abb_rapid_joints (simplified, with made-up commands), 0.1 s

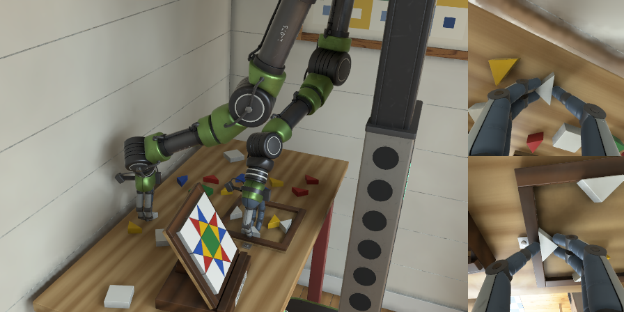R joints -72 3 67 21 -33 148, 195 196 33, 0 0 -100, 0 -100 0, 19, tips 0 -17 145, 12 19 147, -12 19 147. L joints 10 12 54 44 -66 79, 506 227 22, 0 0 -100, 32 -95 0, 17, tips 0 17 145, 12 -16 146, -12 -17 146. Torso joints 841. Base. Camera -176 1320 846, 32 -84 -45, -93 -37 3
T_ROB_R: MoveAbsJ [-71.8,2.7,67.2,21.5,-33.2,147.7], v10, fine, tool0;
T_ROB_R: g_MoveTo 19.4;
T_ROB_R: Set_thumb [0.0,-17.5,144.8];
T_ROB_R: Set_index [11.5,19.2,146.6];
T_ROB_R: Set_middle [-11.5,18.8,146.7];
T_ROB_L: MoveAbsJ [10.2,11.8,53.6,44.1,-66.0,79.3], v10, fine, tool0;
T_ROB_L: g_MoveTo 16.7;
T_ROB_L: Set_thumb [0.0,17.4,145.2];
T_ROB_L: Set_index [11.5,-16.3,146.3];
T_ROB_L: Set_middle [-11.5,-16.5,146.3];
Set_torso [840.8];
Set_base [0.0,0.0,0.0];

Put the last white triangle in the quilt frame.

T_ROB_R: MoveAbsJ [-71.8,2.8,67.0,21.5,-33.1,147.8], v10, fine, tool0;
T_ROB_R: g_MoveTo 27.2;
T_ROB_R: Set_thumb [0.0,-21.6,144.9];
T_ROB_R: Set_index [11.5,22.5,146.6];
T_ROB_R: Set_middle [-11.5,22.1,146.8];
T_ROB_L: g_MoveTo 0.9;
T_ROB_L: Set_thumb [0.0,11.4,142.6];
T_ROB_L: Set_index [11.5,-12.3,144.9];
T_ROB_L: Set_middle [-11.5,-12.5,144.9];
Set_base [0.1,0.0,0.0];
